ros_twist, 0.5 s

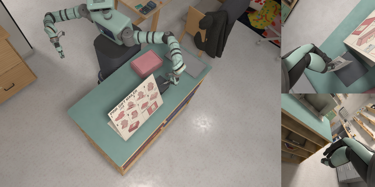R 510 -111 968, 9 15 -99, 49 85 17, 9, tips 13 29 104, 18 50 105, 4 50 105. L 201 680 1004, -6 -58 -81, -8 -81 58, 0, tips 12 -32 104, 18 -39 104, 4 -42 104. Base. Camera 955 908 2239, -39 -24 -89, -60 80 5

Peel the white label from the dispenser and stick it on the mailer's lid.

right_twist: {linear: {x: 0.000, y: 0.000, z: 0.000}, angular: {x: 0.00, y: 0.00, z: 0.00}}
right_gripper: {position: 0.009}
right_thumb: {thumb_x: 0.000, thumb_y: 0.000, thumb_z: 0.000}
right_index: {index_x: 0.000, index_y: 0.000, index_z: 0.000}
right_middle: {middle_x: 0.000, middle_y: 0.000, middle_z: 0.000}
left_twist: {linear: {x: -0.001, y: -0.001, z: 0.028}, angular: {x: 0.09, y: 0.00, z: 0.00}}
left_gripper: {position: 0.000}
left_thumb: {thumb_x: 0.000, thumb_y: 0.000, thumb_z: 0.000}
left_index: {index_x: -0.001, index_y: -0.002, index_z: 0.002}
left_middle: {middle_x: 0.002, middle_y: 0.003, middle_z: -0.003}
cmd_vel: {linear: {x: 0.000, y: 0.000}, angular: {z: 0.000}}
